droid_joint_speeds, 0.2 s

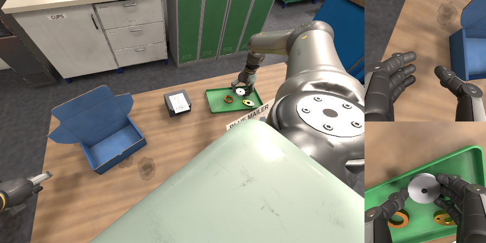R joints 79 70 -123 49 -52 23 -141, 397 -724 21, -1 -1 -100, -77 -64 1, 50, tips 0 -36 144, 23 26 146, 0 31 147, -23 22 145. L joints 101 69 -128 125 -33 -24 -143, 510 258 143, 48 -24 -84, -13 -97 20, 31, tips 0 25 145, 23 -23 147, 0 -24 147, -23 -24 146. Torso joints 804. Base. Head -39 57. Camera 108 -43 717, 42 -34 -84, -63 -78 0

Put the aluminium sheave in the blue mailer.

[0.30, 0.19, 0.02, 0.28, -0.24, -0.21, -0.08, 0.72, 0.000, 0.000, 0.000, 0.000, 0.000, 0.000, 0.000, 0.000, 0.000, 0.000, 0.000, 0.000, 0.00, 0.02, 0.00, 0.01, 0.01, 0.00, -0.02, 0.76, 0.000, 0.000, 0.000, 0.000, 0.000, 0.000, 0.000, 0.000, 0.000, 0.000, 0.000, 0.000, 0.001, 0.000, 0.000, 0.00, 0.00, 0.00]
